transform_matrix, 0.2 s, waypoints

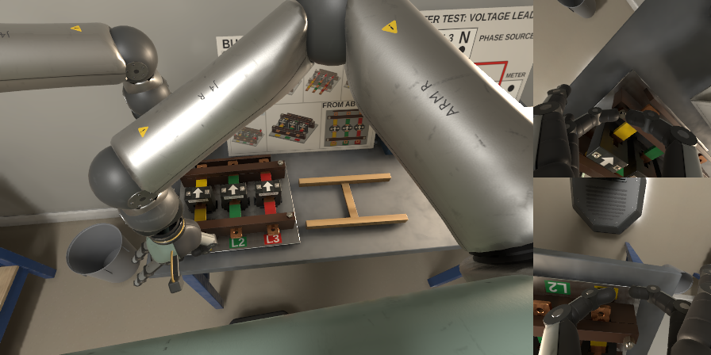R 320 126 36, 0 1 -100, -17 99 1, 16, tips 0 -17 129, 23 101 130, 0 16 131, -23 103 129. L 522 134 64, -1 0 -100, 62 -79 0, 7, tips 0 13 129, 23 -78 145, 0 -11 131, -23 -78 145. Base. Head -9 56. Camera 125 -9 592, 55 -9 -83, -16 -99 0
right matrix: -0.985 -0.171 -0.004 0.320 -0.171 0.985 0.011 0.126 0.002 0.011 -1.000 0.036; gripper: 0.016; thumb: 0.000 -0.017 0.129; index: 0.023 0.101 0.130; middle: 0.000 0.016 0.131; ring: -0.023 0.103 0.129
left matrix: 0.786 0.619 -0.007 0.522 0.619 -0.786 0.000 0.134 -0.006 -0.004 -1.000 0.064; gripper: 0.007; thumb: 0.000 0.013 0.129; index: 0.023 -0.078 0.145; middle: 0.000 -0.011 0.131; ring: -0.023 -0.078 0.145
base: 0.000 0.000 0.000
head: -0.156 0.976

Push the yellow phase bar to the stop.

right matrix: -0.985 -0.171 -0.004 0.324 -0.171 0.985 0.011 0.122 0.002 0.011 -1.000 0.034; index: 0.023 0.102 0.129; ring: -0.023 0.102 0.129
left matrix: 0.785 0.619 -0.007 0.523 0.619 -0.785 0.001 0.134 -0.005 -0.005 -1.000 0.063; gripper: 0.000; thumb: 0.000 -0.006 0.116; index: 0.023 -0.077 0.145; middle: 0.000 0.020 0.103
head: -0.154 0.976
